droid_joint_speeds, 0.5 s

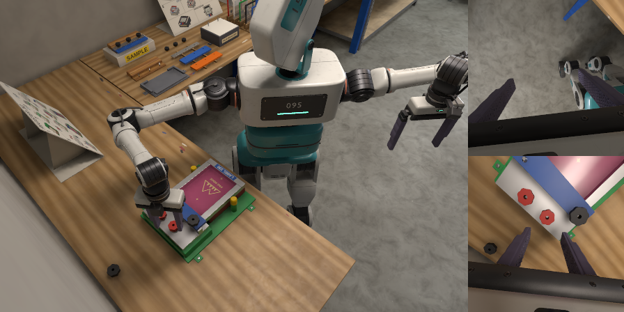R joints 73 74 -60 105 -91 104 41, 411 -409 135, 0 0 -100, 21 98 0, 61. L joints 157 78 -117 123 123 -115 49, 279 349 289, 0 0 -100, 0 -100 0, 128. Torso joints 376. Base. Camera 932 -223 1026, -66 3 -75, 7 100 -2

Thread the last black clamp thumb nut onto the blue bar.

[0.04, -0.01, -0.04, -0.40, -0.09, -0.02, -1.69, 0.50, 0.00, 0.00, 0.00, 0.00, 0.00, 0.00, 0.00, 0.00, 0.000, 0.000, 0.000, 0.000]
